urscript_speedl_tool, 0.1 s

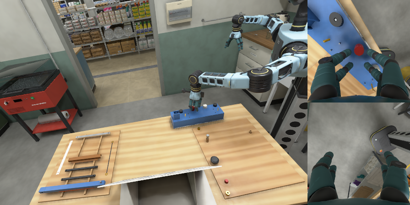R 635 531 1388, 0 100 0, 58 0 -81, 112, tips 19 -66 131, 19 66 131, -19 66 131, -19 -66 131. L 182 673 802, 0 100 0, 50 0 87, 33, tips 19 25 131, 19 -24 131, -19 -22 131, -19 21 131. Base. Camera 770, -9 60 80, 99 14 0

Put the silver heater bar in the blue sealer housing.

speedl(in_tool([0.000, 0.000, 0.000, 0.00, 0.00, 0.00]), a=5) # right
rq_move(0) # right
set_thumb([0.000, 0.000, 0.000]) # right
set_index([0.000, 0.000, 0.000]) # right
set_middle([0.000, 0.000, 0.000]) # right
set_ring([0.000, 0.000, 0.000]) # right
speedl(in_tool([-0.004, 0.002, -0.091, 0.00, 0.00, 0.00]), a=5) # left
rq_move(188) # left
set_thumb([0.000, 0.000, 0.000]) # left
set_index([0.000, 0.000, 0.000]) # left
set_middle([0.000, 0.000, 0.000]) # left
set_ring([0.000, 0.000, 0.000]) # left
set_base([0.000, 0.000, 0.00])
